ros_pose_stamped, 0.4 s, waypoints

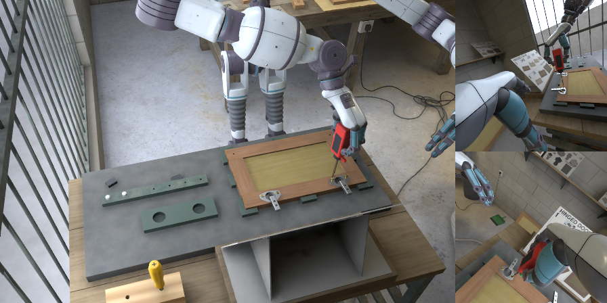R 671 22 227, 0 0 -100, 98 18 0, 36, tips 23 29 153, 29 85 155, 6 87 154. L 713 319 190, -4 -42 -91, -55 76 -33, 119, tips 21 14 152, 30 -130 154, 6 -130 154. Base. Camera 1407 -522 1078, -67 18 -72, 26 96 0
right_pose: {position: {x: 0.6709, y: 0.0221, z: 0.2270}, orientation: {x: 0.641, y: 0.767, z: 0.002, w: 0.002}}
right_gripper: {position: 0.0362}
right_thumb: {thumb_x: 0.0227, thumb_y: 0.0294, thumb_z: 0.1534}
right_index: {index_x: 0.0294, index_y: 0.0854, index_z: 0.1545}
right_middle: {middle_x: 0.0059, middle_y: 0.0866, middle_z: 0.1539}
left_pose: {position: {x: 0.7127, y: 0.3187, z: 0.1903}, orientation: {x: 0.278, y: -0.936, z: 0.201, w: 0.082}}
left_gripper: {position: 0.1190}
left_thumb: {thumb_x: 0.0214, thumb_y: 0.0135, thumb_z: 0.1519}
left_index: {index_x: 0.0299, index_y: -0.1296, index_z: 0.1536}
left_middle: {middle_x: 0.0058, middle_y: -0.1301, middle_z: 0.1545}
base: {forward: 0.0000, left: 0.0000, turn_left: 0.000}

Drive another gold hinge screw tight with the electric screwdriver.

right_pose: {position: {x: 0.6707, y: 0.0209, z: 0.2286}, orientation: {x: 0.641, y: 0.768, z: 0.003, w: 0.002}}
right_gripper: {position: 0.0214}
right_thumb: {thumb_x: 0.0242, thumb_y: 0.0562, thumb_z: 0.1460}
right_index: {index_x: 0.0291, index_y: 0.0678, index_z: 0.1498}
right_middle: {middle_x: 0.0066, middle_y: 0.0764, middle_z: 0.1502}
left_pose: {position: {x: 0.7121, y: 0.3175, z: 0.1903}, orientation: {x: 0.278, y: -0.936, z: 0.201, w: 0.081}}
left_thumb: {thumb_x: 0.0213, thumb_y: 0.0135, thumb_z: 0.1519}
left_index: {index_x: 0.0300, index_y: -0.1296, index_z: 0.1536}
base: {forward: -0.0002, left: -0.0001, turn_left: -0.001}
